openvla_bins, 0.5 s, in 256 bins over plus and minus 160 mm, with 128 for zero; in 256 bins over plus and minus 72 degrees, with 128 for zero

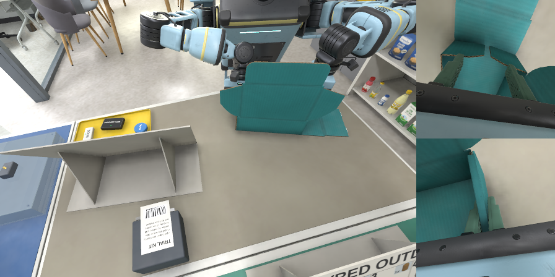R 116 -105 768, -2 94 34, -99 -7 15, 10. L 352 -135 697, 2 61 80, -14 79 -60, 72. Base. Camera 587, -7 -62 -78

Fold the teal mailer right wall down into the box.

129 136 136 128 128 128 22 128 128 128 128 128 128 167 128 128 128
